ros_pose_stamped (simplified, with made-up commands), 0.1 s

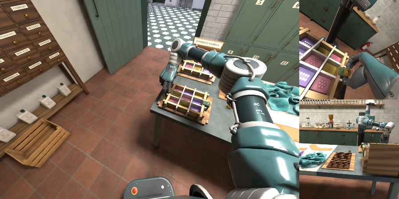R 579 -169 90, -1 1 -100, -79 61 2, 38, tips 15 20 125, 23 73 125, 6 74 126, -10 40 66, -22 39 60. Base. Camera 131 -11 556, 62 -6 -78, -10 -99 0
pose: {position: {x: 0.5786, y: -0.1689, z: 0.0896}, orientation: {x: 0.441, y: -0.897, z: -0.006, w: 0.005}}
gripper: {position: 0.0381}
thumb: {thumb_x: 0.0154, thumb_y: 0.0202, thumb_z: 0.1246}
index: {index_x: 0.0235, index_y: 0.0729, index_z: 0.1252}
middle: {middle_x: 0.0064, middle_y: 0.0738, middle_z: 0.1257}
ring: {ring_x: -0.0096, ring_y: 0.0405, ring_z: 0.0657}
little: {little_x: -0.0216, little_y: 0.0386, little_z: 0.0598}
base: {forward: 0.0000, left: 0.0000, turn_left: 0.000}

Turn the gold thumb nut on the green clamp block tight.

pose: {position: {x: 0.5789, y: -0.1707, z: 0.0899}, orientation: {x: 0.525, y: -0.851, z: -0.003, w: 0.008}}
gripper: {position: 0.0386}
thumb: {thumb_x: 0.0155, thumb_y: 0.0195, thumb_z: 0.1246}
middle: {middle_x: 0.0064, middle_y: 0.0739, middle_z: 0.1257}
little: {little_x: -0.0215, little_y: 0.0386, little_z: 0.0598}
